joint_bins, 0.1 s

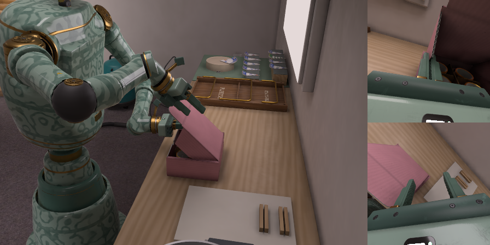R joints 94 46 -91 127 69 -79 -130, 520 -108 254, 63 28 -72, 73 -54 42, 62. L joints 39 23 -89 99 -30 -104 -43, 489 78 105, 100 6 6, 6 -100 5, 2. Torso joints 294. Base. Camera 672 -1102 726, -16 88 -46, 98 18 0

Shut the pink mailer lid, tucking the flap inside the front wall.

135 117 125 119 145 120 121 198 128 128 128 128 128 128 128 1 128 128 128 128
